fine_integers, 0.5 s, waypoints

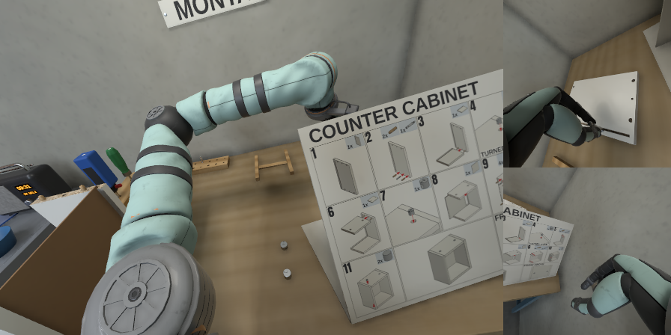R 459 -85 382, 0 0 -100, 99 17 0, 9, tips 13 24 105, 13 55 106, 5 37 63. L 551 346 113, -10 1 -99, -97 -21 10, 0, tips 13 -30 105, 13 -47 106, 5 -37 61. Base. Head 56 26. Camera 187 77 388, 36 75 -55, 80 -55 -22
45883,-8500,38205,20214,24031,-38,897,1290,2425,10453,1272,5471,10566,535,3693,6256,55136,34592,11280,23951,-19372,-1259,0,1284,-2986,10462,1345,-4661,10588,525,-3678,6141,0,0,0,9835,4508

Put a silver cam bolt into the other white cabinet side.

45885,-8469,38214,20215,24033,-46,887,1297,2409,10456,1258,5406,10561,532,3691,6262,58854,29284,7060,18121,-25266,-298,46,1294,-3208,10429,1351,-4476,10518,526,-3682,6068,29,6,-5,9821,4511
